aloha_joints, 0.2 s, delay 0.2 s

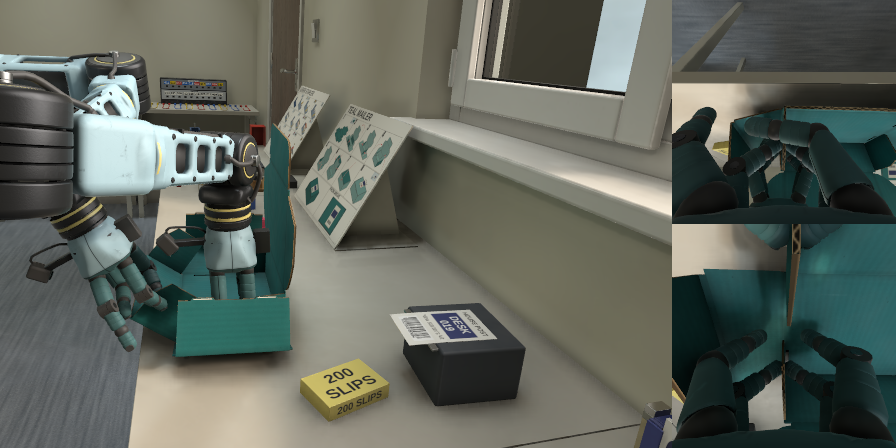R joints 92 29 -101 90 89 -78 -29, 506 -98 43, 4 0 -100, 0 100 0, 34, tips 19 -25 131, 19 25 131, -19 6 125, -19 -8 126. L joints 93 -2 -103 105 62 -86 22, 395 -93 60, 49 0 -87, 0 100 0, 35, tips 19 -25 104, 19 -75 124, -19 -7 126, -19 7 126. Torso joints 549. Base. Camera 455 -757 397, 27 91 -31, 96 -26 6
[1.629, -0.038, -1.806, 1.832, 1.077, -1.498, 0.376, 0.31, 0.019, -0.025, 0.104, 0.019, -0.075, 0.124, -0.019, -0.007, 0.126, -0.019, 0.007, 0.126, 1.600, 0.503, -1.770, 1.569, 1.559, -1.366, -0.502, 0.30, 0.019, -0.025, 0.131, 0.019, 0.025, 0.131, -0.019, 0.006, 0.125, -0.019, -0.008, 0.126, 0.549, 0.000, 0.000, 0.000]

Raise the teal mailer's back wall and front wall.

[1.637, -0.048, -1.834, 1.819, 1.022, -1.496, 0.390, 0.31, 0.019, -0.025, 0.104, 0.019, -0.076, 0.124, -0.019, 0.005, 0.120, -0.019, -0.005, 0.120, 1.599, 0.504, -1.771, 1.572, 1.560, -1.366, -0.501, 0.30, 0.019, -0.025, 0.131, 0.019, 0.025, 0.132, -0.019, -0.005, 0.119, -0.019, 0.004, 0.120, 0.549, 0.000, 0.000, 0.000]
